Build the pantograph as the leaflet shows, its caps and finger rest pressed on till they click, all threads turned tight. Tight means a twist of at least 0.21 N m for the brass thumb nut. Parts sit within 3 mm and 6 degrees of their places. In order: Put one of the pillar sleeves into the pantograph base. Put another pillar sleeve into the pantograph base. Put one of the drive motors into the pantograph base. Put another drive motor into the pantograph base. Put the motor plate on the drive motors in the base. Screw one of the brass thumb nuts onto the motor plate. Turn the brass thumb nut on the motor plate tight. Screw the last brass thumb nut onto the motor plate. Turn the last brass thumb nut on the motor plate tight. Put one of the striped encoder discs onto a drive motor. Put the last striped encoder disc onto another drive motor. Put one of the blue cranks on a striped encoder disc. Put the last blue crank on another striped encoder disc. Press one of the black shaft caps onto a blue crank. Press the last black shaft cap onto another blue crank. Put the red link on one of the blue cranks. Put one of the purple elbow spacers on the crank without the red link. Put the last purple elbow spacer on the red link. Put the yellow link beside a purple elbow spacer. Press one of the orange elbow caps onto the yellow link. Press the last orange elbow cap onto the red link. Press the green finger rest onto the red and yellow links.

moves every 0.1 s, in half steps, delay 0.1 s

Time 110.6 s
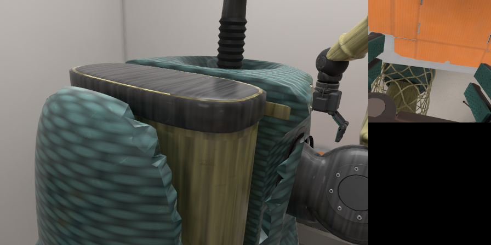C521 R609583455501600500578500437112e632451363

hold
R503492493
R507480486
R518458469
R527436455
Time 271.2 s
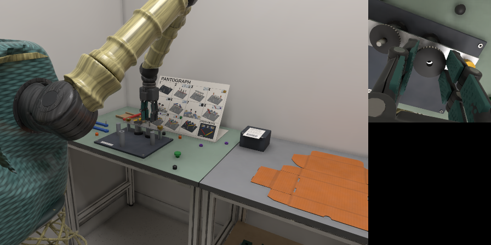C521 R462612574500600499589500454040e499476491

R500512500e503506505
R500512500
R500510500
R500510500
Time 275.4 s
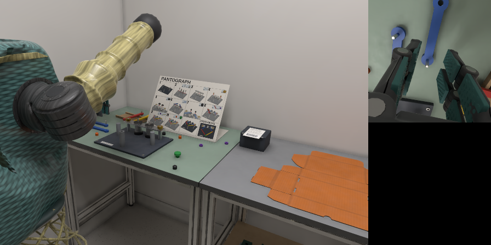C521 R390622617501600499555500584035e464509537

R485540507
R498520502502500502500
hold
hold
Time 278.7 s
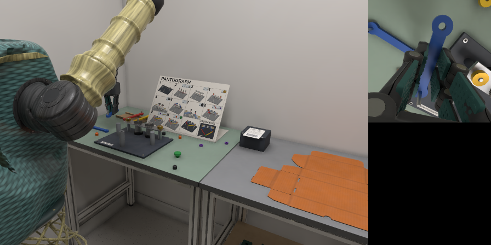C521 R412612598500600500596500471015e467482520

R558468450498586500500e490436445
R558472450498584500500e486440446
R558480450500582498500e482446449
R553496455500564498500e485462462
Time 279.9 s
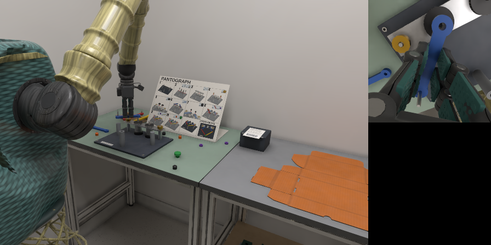C521 R434610579499600500526500404015e463464504

R498504500500502500500
R498508500500504500500
R500510500
R500508500
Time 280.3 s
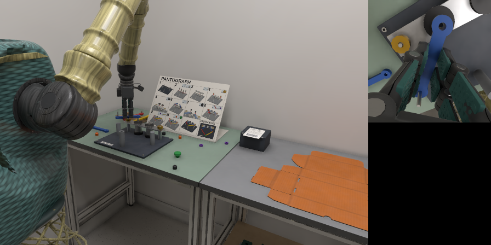C521 R434611579499600500525500403015e462464504

R500508500
R500508500
R500508500
R500510500
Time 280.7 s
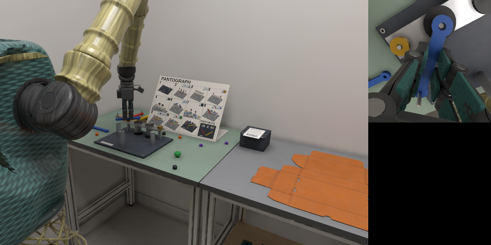C521 R434613579499600500525500403015e462465506

R500510500
R500508500
R498508498
R498510498
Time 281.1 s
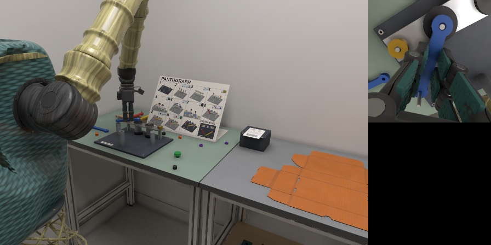C521 R434615579499600500525500403015e462466507

R500510500
R500508500
hold
R500502500
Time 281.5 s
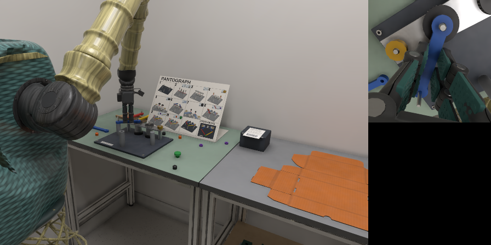C521 R434617579499600500525500403015e461467508

R500500500
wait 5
R500500500500500500513
hold
hold
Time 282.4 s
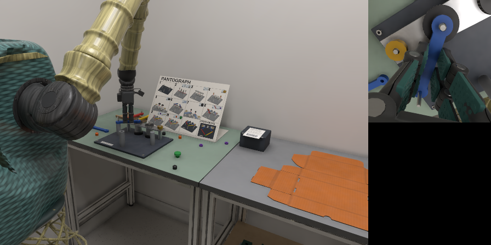C521 R434617579499600500525500403017e461467508

hold
hold
hold
R498480500
R498462500500496500500
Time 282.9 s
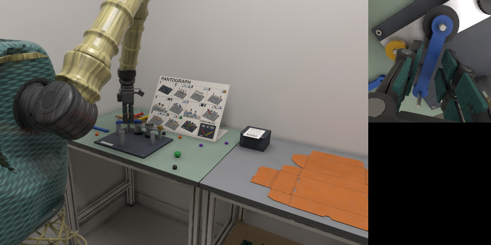C521 R434617579499600500525500403028e461467508

R492446502500478500500
R485440505500458500506
R469452515500436500500e538504485
R452470523500420500500e539524508
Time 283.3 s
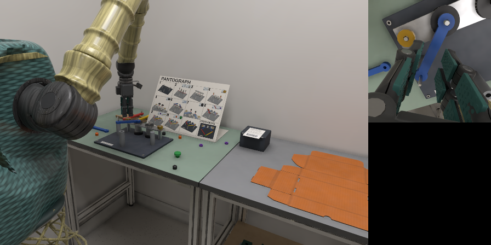C521 R433607580499600500540500409029e464463502

R443492527500414500500e530538526
R439508528500414500500e523546538
R439518528500414500500e518552545
R441522528500414500500e515554548
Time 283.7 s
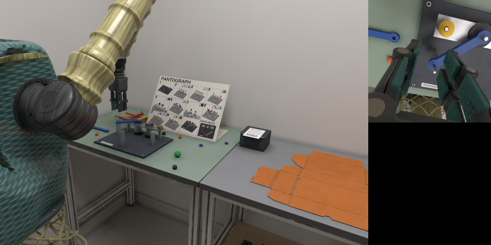C521 R421604585500600500586500449034e471470507

R441526528500412502500e511558547
R442528525500412502500e506560546
R442532525502412500500e502560547
R444534525502414500500e498562548
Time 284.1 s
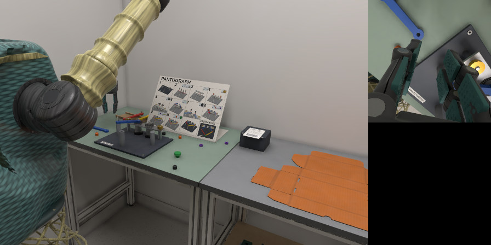C521 R408609591500600499599500513034e473483517

R448538522500414500500e496564546
R451542521500416502500e496564544
R459550518500430502500e493560541
R468556513502446500500e490554535
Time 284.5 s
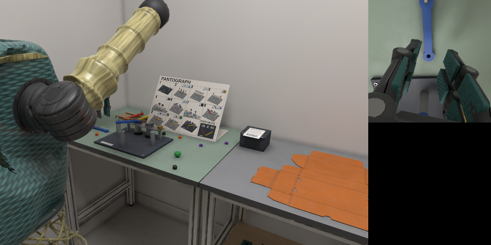C521 R397617597501600499571500571034e472497527

R481554508502468500500
R495542503
R498524500
hold
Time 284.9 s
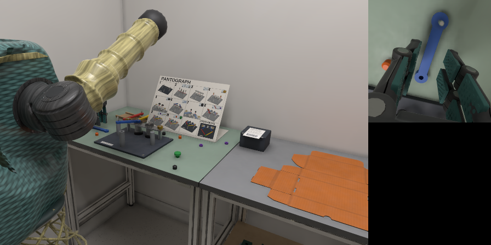C521 R393628599501600500550500587034e470506534

hold
hold
R500504498
R498512498
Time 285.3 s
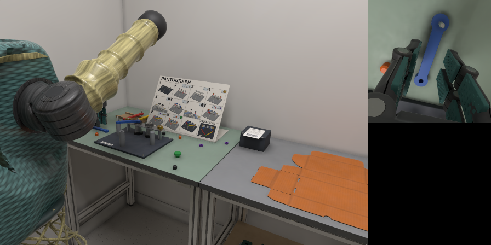C521 R392629599501600500550499586034e469506534

R498522500
R500528500500502500500
R500524500
R500514500
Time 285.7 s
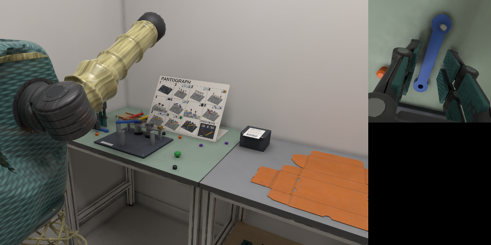C521 R392633599501600500550499586034e468508535

R500506500
hold
R500500500500500500466
hold
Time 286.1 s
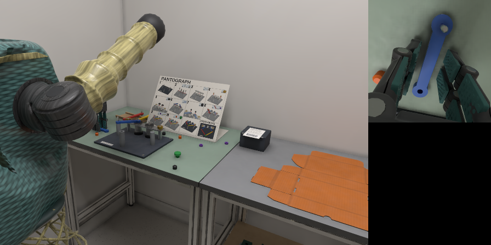C521 R392636599501600500551499586034e468509536

hold
hold
hold
hold
R500480498500498500500e509496494
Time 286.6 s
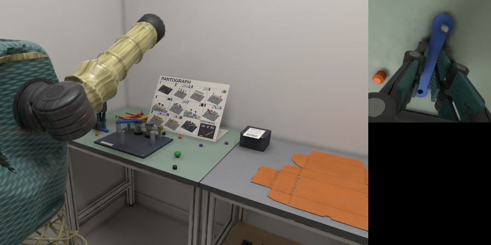C521 R392636599501600500551499586015e468509536

R502456498500492500500
R513426493500468500500
R527406486500442500500e555470461
R550406474500426500500e581478449
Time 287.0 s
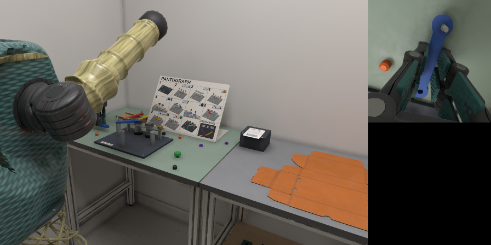C521 R393627598501600500542499591015e471505533

R572420463498416500500e595486440
R588440455498414500500e601496432
R596456452500412500500e605504427
R601464448500412498500e604512423
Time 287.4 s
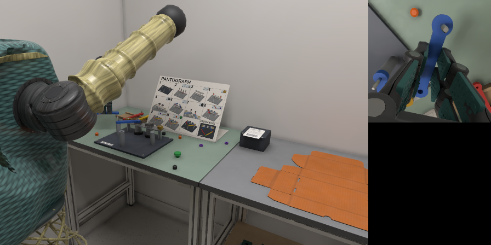C521 R408609591501600501483499599015e491501519

R603468448498412498500e600516418
R601470448498412498500e597520412
R601470448500414498500e590522410
R601470446500414498500e582522408
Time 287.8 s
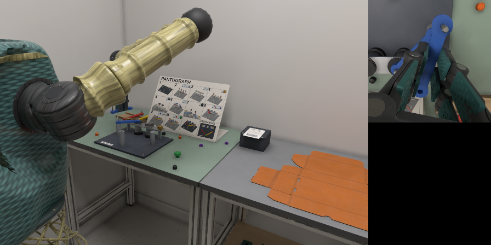C521 R427603581500600502432499573015e513505501

R603472448498412498500e577526405
R603484448498412498500e573534404
R599502449498416498500e566540409
R579536460500436498500e549544436
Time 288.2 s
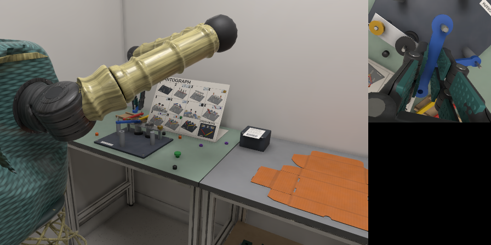C521 R452596568500600502400500508015e530511480

R552564474500460498500e533542464
R524566488500480498500e516534490
R507550496e505524505
R500524498
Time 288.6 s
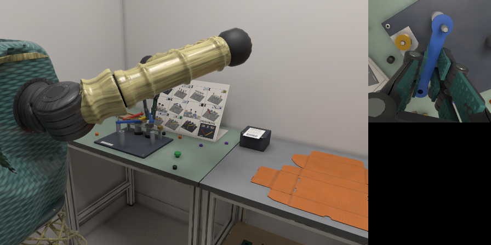C521 R464605562500600501403500475015e538519471

R498508498500500500500
hold
hold
R500500500
R502502500500502500500
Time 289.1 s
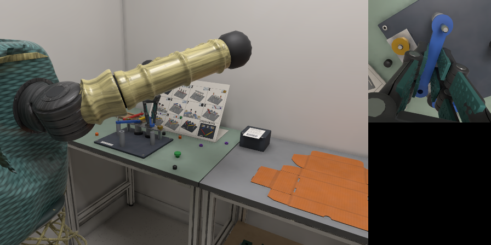C521 R464610562500600501403501474015e538521471

R502506498500504500500
R502510498
R500510500
R498510500
